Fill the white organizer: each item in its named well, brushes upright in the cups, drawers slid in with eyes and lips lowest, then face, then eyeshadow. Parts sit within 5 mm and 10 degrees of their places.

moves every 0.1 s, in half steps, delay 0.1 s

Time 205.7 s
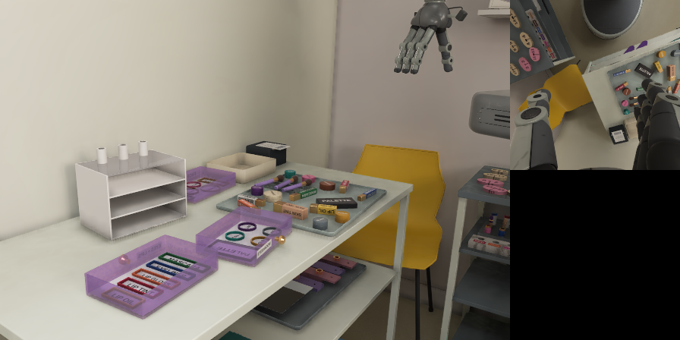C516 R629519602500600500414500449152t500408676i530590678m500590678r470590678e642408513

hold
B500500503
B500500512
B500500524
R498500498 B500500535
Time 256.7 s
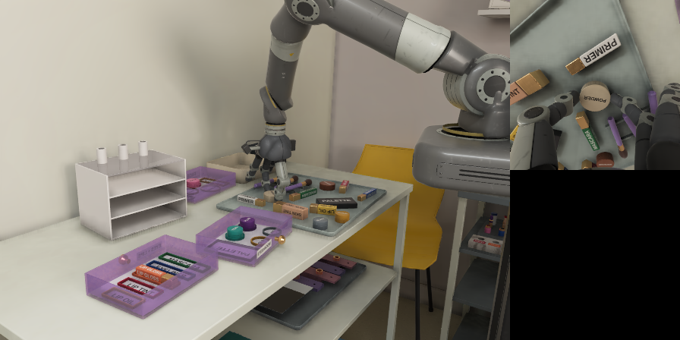C516 R516611579499600503461497592052t500462676i530619662m500537678r470625657e531479502

R498496502500502500500t500504499i500502498m500492498r500495505
R492478503500504500500t500507498i500498502m500487497r500493506
R483462507502508502500i500493505r500493506
R458458517507518503500t500508498i500493506m500487497r500492506e494508475
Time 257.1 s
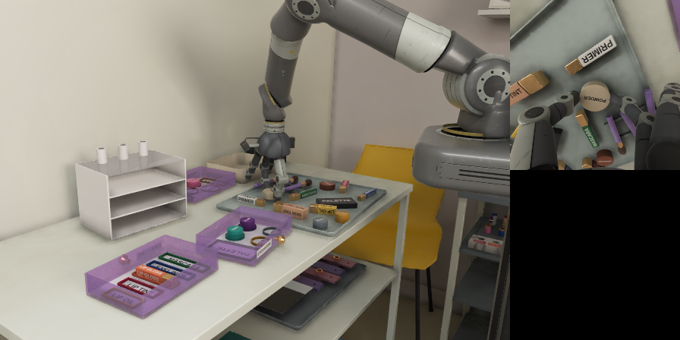C516 R514606580498600503465496594050t500462676i530617664m500536678r470619662e532478501

R432466528511528502500i500493505r500492506
R409476536514540502500i500492505r500492506
R398480544519548503500i500492505r500492505
R394482544520552501500i500493504r500492505
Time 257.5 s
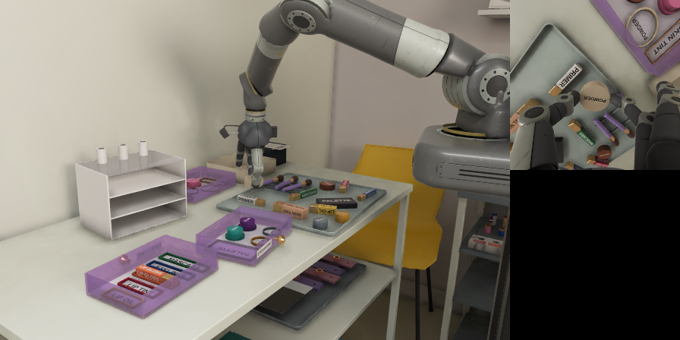C516 R496600589500599514493486599050t500462676i530607670m500536678r470610669e527489495

R394484544520552501500i500493504r500493504e469600499
R401488541518546499500r500493504e477596520
R411490537514538500500i500495502r500494503e487582541
R430492530510526500500
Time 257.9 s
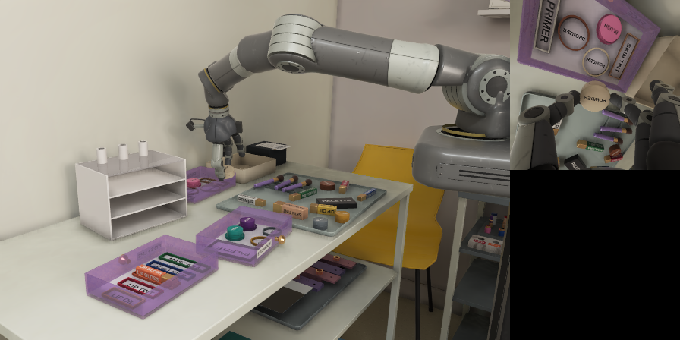C516 R474597598509596525527473593050t500462676i530600674m500536678r470601674e522509500

R449494523506516501500i500497501r500496502
R470496513504508501500i500496502r500496502
R487498506502504502500
R496498503
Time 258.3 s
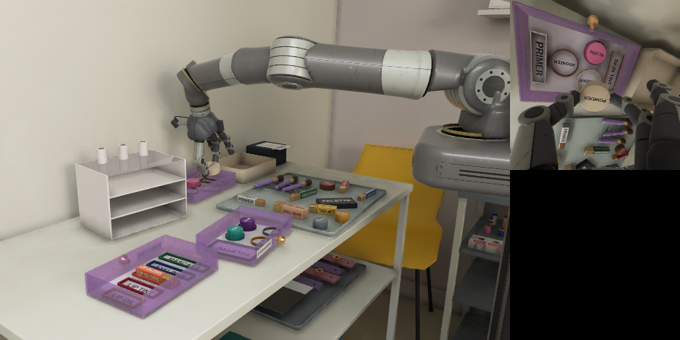C516 R467596601512595528535470589050t500462676i530595676m500536678r470596676e522515507

hold
hold
hold
hold
hold
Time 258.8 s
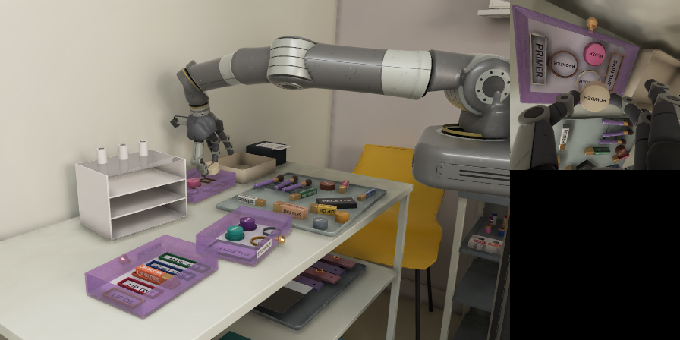C516 R467596601511595528535470589050t500462676i530595677m500536678r470596676e522515507

hold
R498516500
R496534503500500498500
R498544502
R500542502
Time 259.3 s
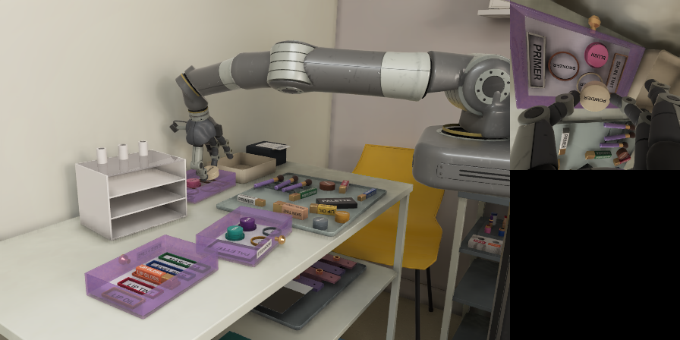C516 R466602602512595528534470589050t500462676i530595677m500536678r470596676e522519509

R500534498
R500526498t500506499m500491498r500499500
R500514500t500502500m500497500
Rt500499500m500501500r500501500
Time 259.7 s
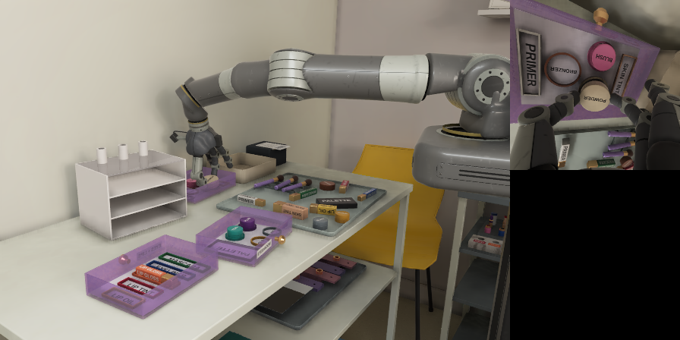C516 R466608601512595528534470589051t500462676i530595677m500537678r470595676e522522510

R500500500t500498500m500502500r500501500
R500500500t500497500m500503500
Rt500497500
Ri500502499m500502500r500502499
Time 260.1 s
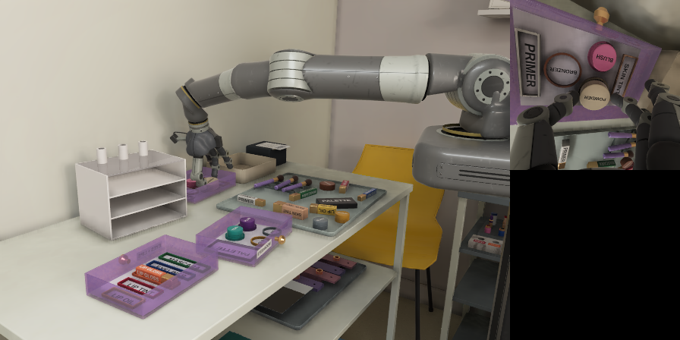C516 R466608601512595528534470589056t500459676i530595677m500539678r470596676e522522510

Rt500498500i500516491r500515492
Ri500520488r500517490
Ri500520488m500501500r500515491
Rt500499500i500514490r500507495
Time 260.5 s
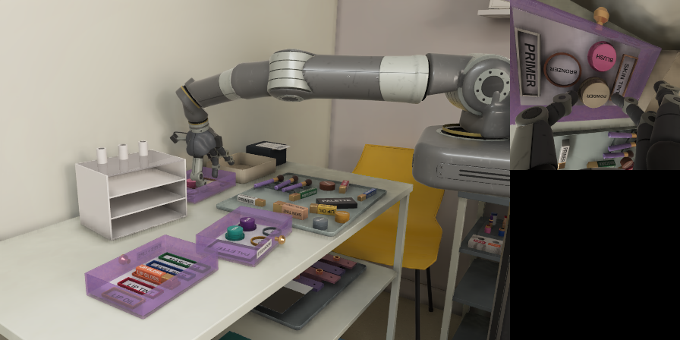C516 R466608601512595528534470589059t500458676i530613666m500540678r470611669e522522509

Ri500510492r500514488
Ri500506495r500512490
Ri500505496
R500486500i500505496
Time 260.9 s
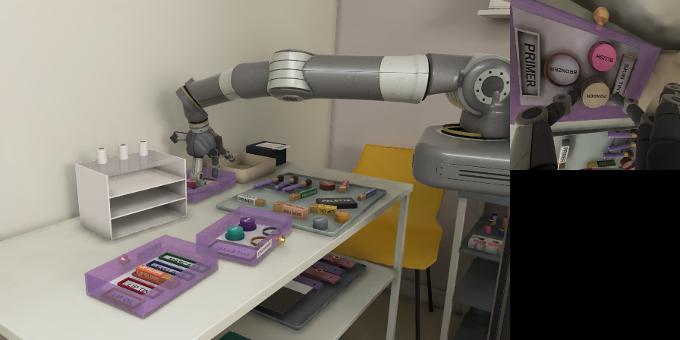C516 R466608601512595528534470589060t500457676i530621660m500540678r470620661e522522509

R500464500i500504496r500505496
R512448500500502502500t500508500m500492500
R533450503500510502500t500512500m500488500
R562462508499520504500t500512500i500503497m500488500e499466470
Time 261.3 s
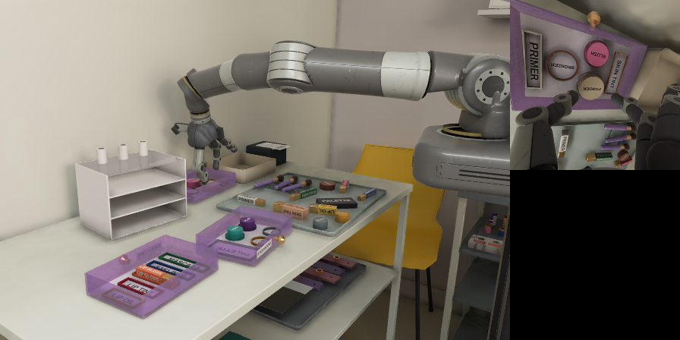C516 R471598602512596527539470587044t500465676i530621660m500532678r470624657e522515506

R593478513497530509500t500504500m500498500e498468466
R616490515496540511500t500504499i500502498m500494498r500498502
R626498515496548511500t500503500i500504496m500496500r500500499
R630504515493554509500t500505500i500504496
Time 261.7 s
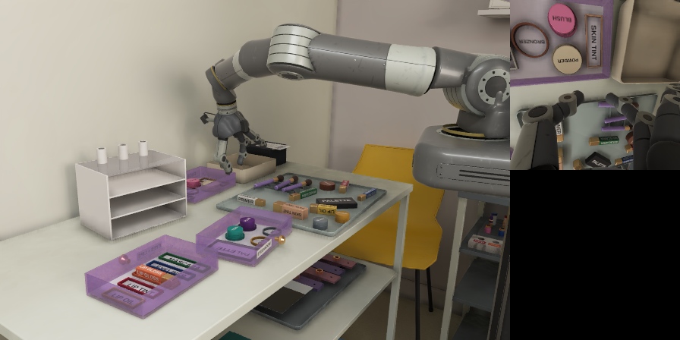C516 R493596604511597522563476574035t500469675i530620661m500527677r470624658e522507500

R628506515493558509500m500498501r500501499e503486508
R629508517493560509500i500504496m500497499r500502498e503494518
R629506517493560507500m500499500r500504496e503498530
R629506517493560505500t500502500i500504496m500496499r500502498
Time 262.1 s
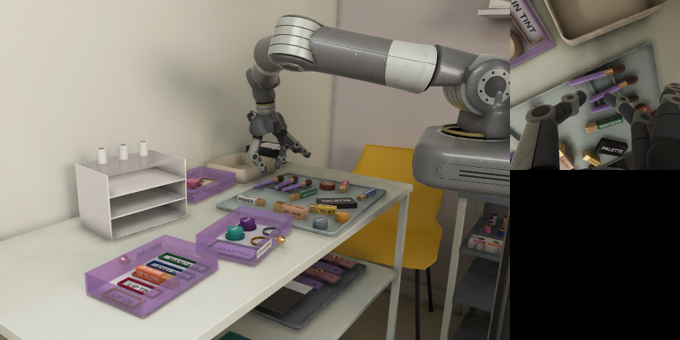C516 R525597608510599511593486534028t500473676i530619662m500524678r470621660e523504503

R629506517495560505500t500499500i500505495m500501500r500504497
R629506517494558503500t500500501i500503497m500501500r500503497
R629506517494554503500r500504496
R626506515494550501500i500503497r500502498e512508561
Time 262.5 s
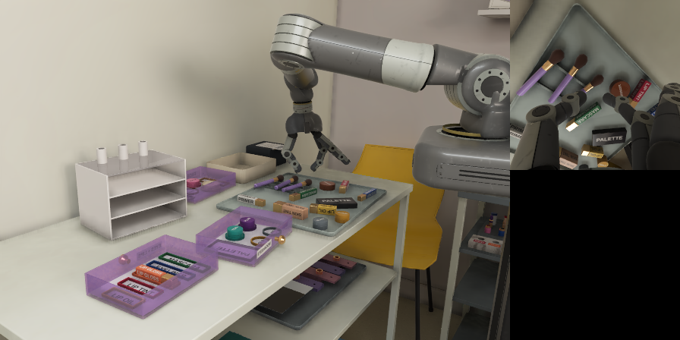C516 R550599610510599504599490497028t500473676i530618663m500525678r470623658e525503514

R620506514494544499500i500507494
R602506513496534499500t500500499
R575504510498522500500
R547502504498512498500i500503497
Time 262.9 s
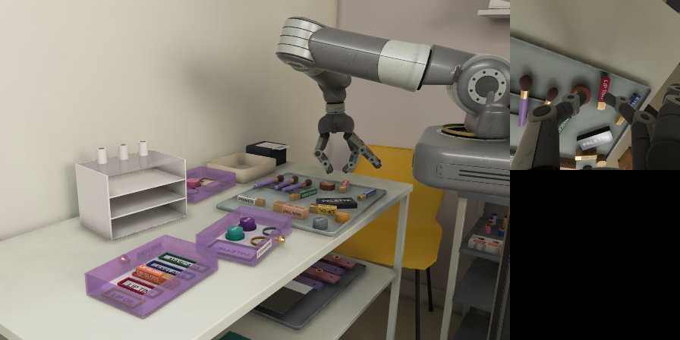C516 R574600613509600497595491470028t500473676i530624657m500525678r470625657e528504527

R525500502500506498500
hold
Ri500503497
R500500500
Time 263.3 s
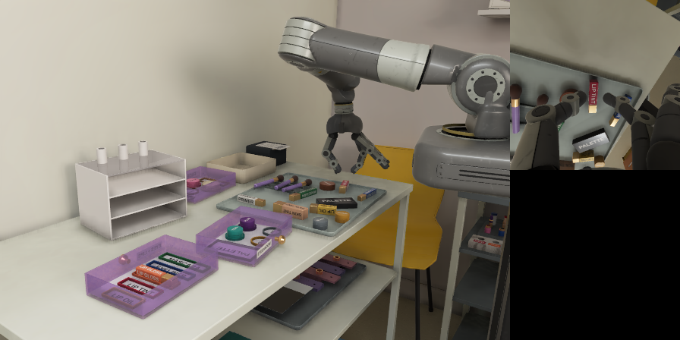C516 R576600613510599497594490468028t500473676i530622659m500525678r470625657e529504528

hold
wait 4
R500524500498502500500t500501500i500502498m500498500
R498548498t500505499i500500499m500492498r500496503
R498550500t500502500i500502498m500497500r500500501
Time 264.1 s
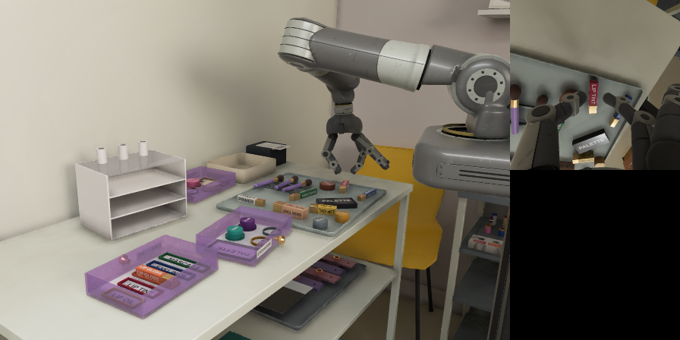C516 R575605613510599496594490468025t500474675i530621660m500523677r470624658e529507530

R500538498t500506499i500500499m500492498r500495505e496530503
R502520498t500503501i500505495m500498502r500503498
R500510500t500503501m500503502
Rt500501500m500499500r500502498
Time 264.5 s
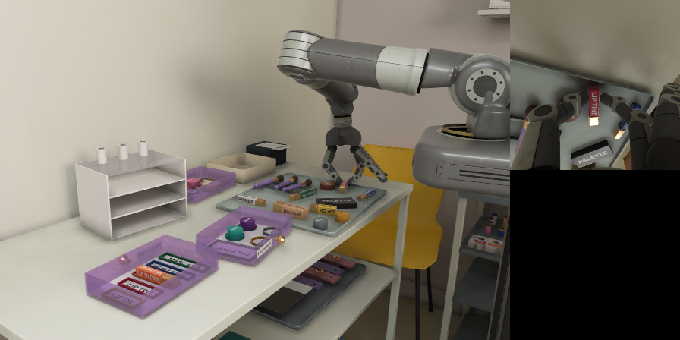C516 R575611613510599496594490468019t500478676i530618663m500520678r470624658e529512530

Rt500505498i500503497m500490496r500498502
Rt500510496i500499501m500482493r500493506
Rt500511496i500495504m500483493r500493506
R500494500t500513495i500494504m500482493r500492506
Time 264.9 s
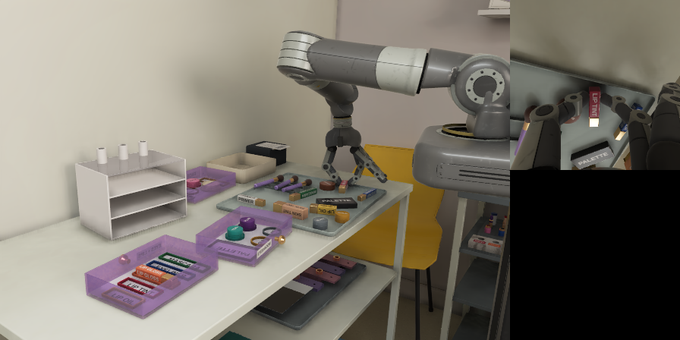C516 R575611613510599496594490468015t500479675i530616664m500517677r470620661e529512530

R500474498i500494504r500492506
R495452495500498500500i500494504r500492506
R482440477500494500500i500492505r500492505
R464440453500490500500r500492505
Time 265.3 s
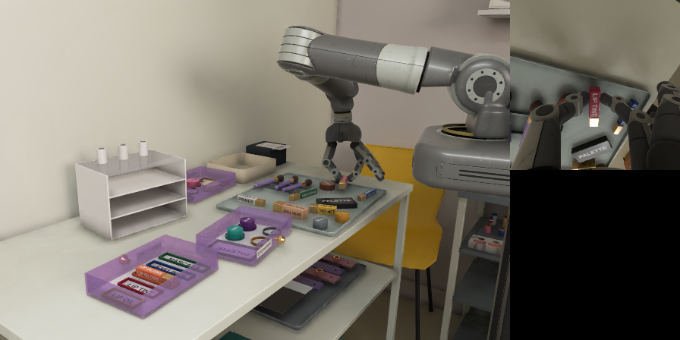C516 R574602611510599497595490469014t500479675i530608670m500517677r470610669e528505526

R443450428502486498500e480464404
R428466411502482498500i500496502r500494503e478478380
R421482402500480500500e485482375
R422490399500480500500i500496502r500495502e493488375
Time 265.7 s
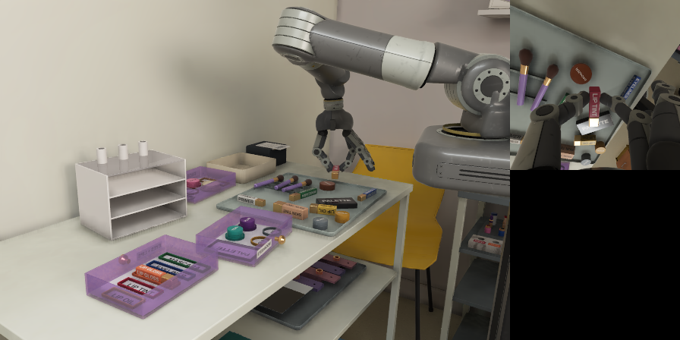C516 R559594593510599500598490482014t500479675i530602673m500517677r470602673e524499502

R422496399500478500500i500496502r500495502
R420498398500476500500r500495502
R418498398500476500500
R420496400500476500500
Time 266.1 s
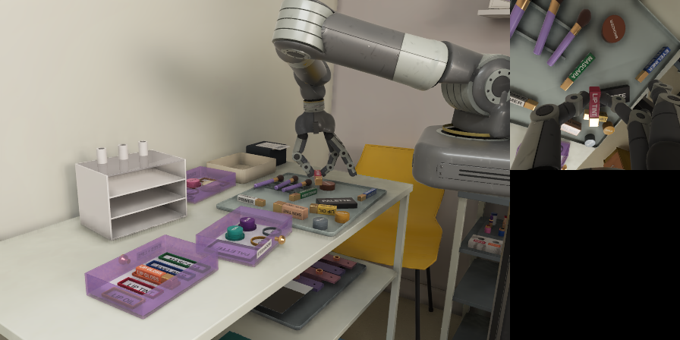C516 R543593573510599503599490497014t500479675i530598675m500517677r470597675e526497474

R420496400500474500500i500498501r500498501e531502395
R420498400500474500500
R420498400500474500500
R420498400500472500500
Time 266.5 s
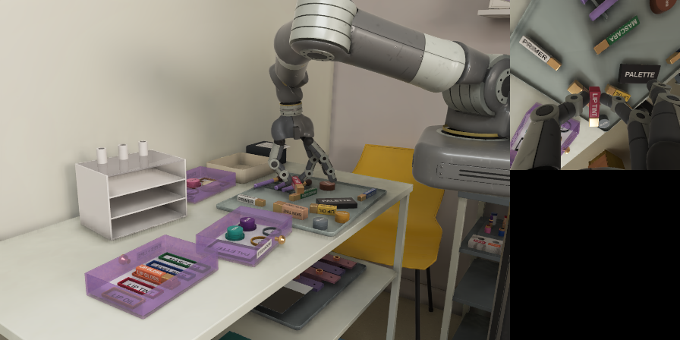C516 R525593551510599506598489516014t500479675i530597676m500517677r470595676e534497451

R422498399500472500500
R422498399500474502500e545506430
R420496400500474502500e542508438
R420496400502472502500e540508447
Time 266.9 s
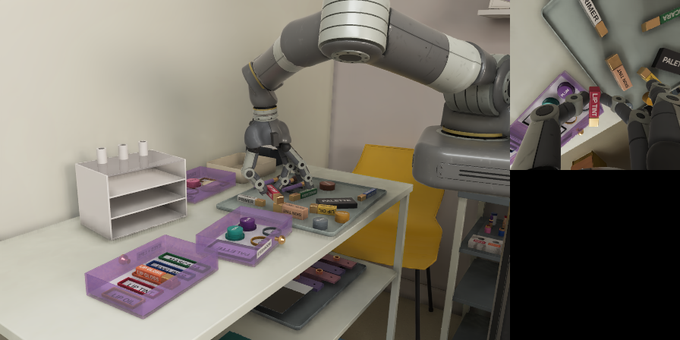C516 R508592529508599509593489536014t500479675i530597676m500517677r470595676e543498435

R420498400500472502500e535508456
R422498399500474502500
R423496401500474502500
R421496402500474502500
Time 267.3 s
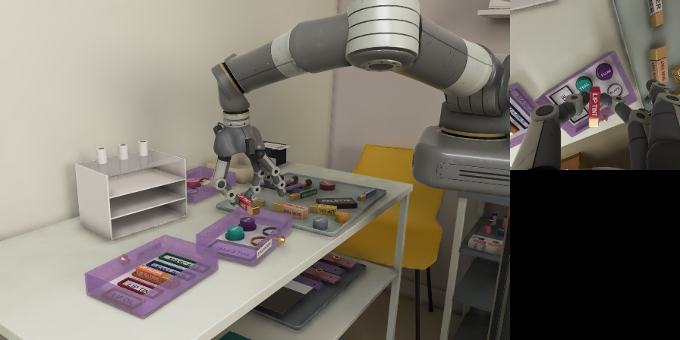C516 R490591507505599512584489554014t500479675i530597676m500517677r470595676e550500426

R420498400500474502500
R422498399500476502500e508518487
R422496399500476502500e503520491
R421496402501478504500e496518499
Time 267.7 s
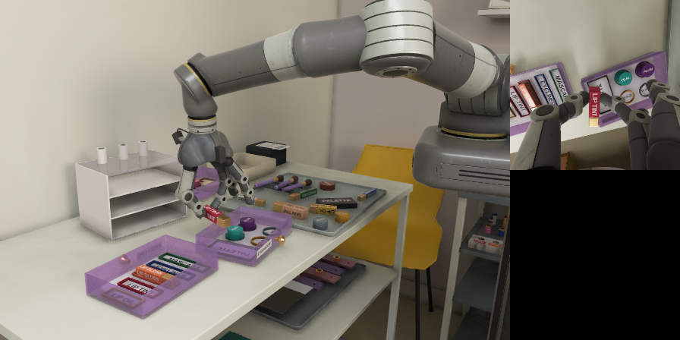C516 R472591485503599514572488569014t500479675i530597676m500517677r470595676e552504423

R421498402499480504500e487520506
R421498402498480502500e480524514
R424502407498482502500e477530518
R431506414498484502500e470528525
